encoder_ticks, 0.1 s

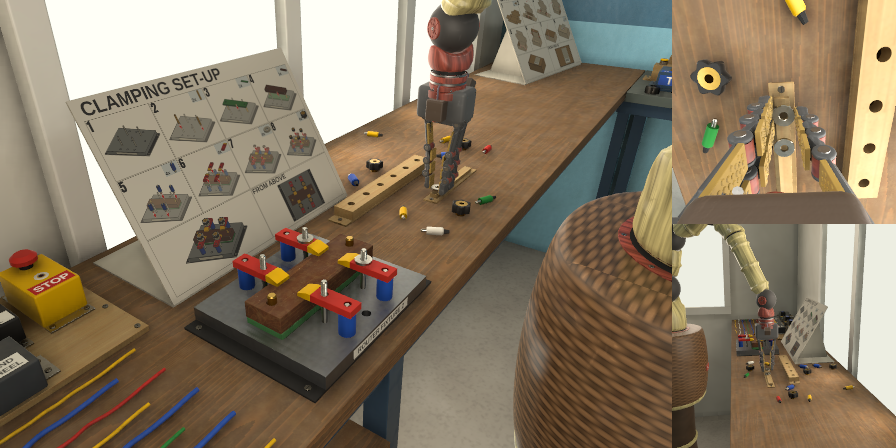R joints 23 14 40 97 0 28 -120, 489 -197 36, 1 0 -100, 99 10 1, 22. Torso joints 263. Base. Camera 7 630 460, 59 -65 -49, -75 -67 -1
2314,2204,2509,3155,2052,2366,687,22,263,0,0,2048

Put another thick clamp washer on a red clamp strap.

2309,2175,2496,3170,2052,2393,693,13,263,0,0,2048
